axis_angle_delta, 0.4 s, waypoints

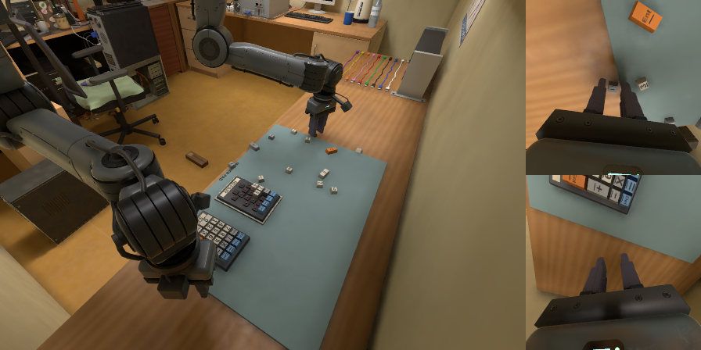R 348 -270 100, 0 0 -100, 87 49 0, 28. L 317 386 29, 0 0 -100, -42 -91 0, 28. Base. Camera 526 -348 537, -35 61 -71, 85 52 2

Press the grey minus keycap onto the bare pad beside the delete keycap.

left position: 0.1 0.3 -0.7; rotation: 0.95 -0.25 0.20 0.1
base: 0.0 0.0 0.0
